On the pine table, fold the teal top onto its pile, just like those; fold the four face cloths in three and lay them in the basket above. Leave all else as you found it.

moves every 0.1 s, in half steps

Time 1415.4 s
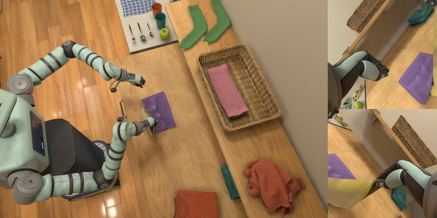C568 R477771339521597512586475546000t513532605i518540605m507544607e417782276 L460773394524597502403524493000t511464603i519459605m503459605e369749437

Lt501497499
Lt500498499
hold
hold
Li501499500m501501499
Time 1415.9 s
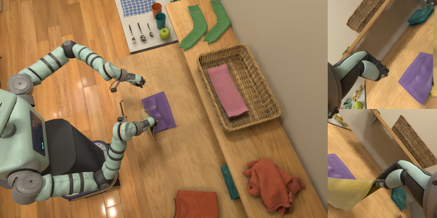C568 R477771339522597512586475546000t513532605i518540605m507544607e417782276 L460774394524597502403524493000t511464603i518460605m503459605e369749437

hold
hold
hold
hold
hold
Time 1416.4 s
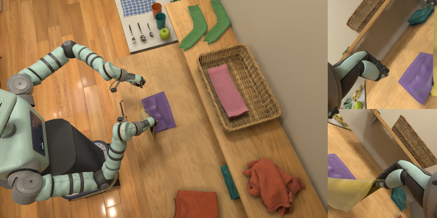C568 R477771339522597512586475546000t513532605i518540605m507544607e417782276 L460774394524597502403524493000t511464603i519460605m504459605e369749437

hold
hold
hold
Li500498501
L494496499i501498501m499500500
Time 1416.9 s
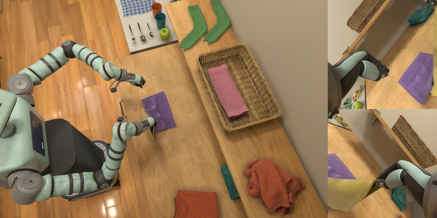C568 R477771339522597512586475546000t513532605i518540605m507544607e417782276 L460774394524597502403524493000t511464603i519460605m504459605e369749437

L479502502501504498500t500503500i501494502m499495501
L463508503499508497500t500513501i501487502m500489501e470502522
L452514504499510497500t500519501i501483501m500486501e459502527
L448518503501512498500t500516500i500484500m500486500
L447520500501516498500t500509500i499488499
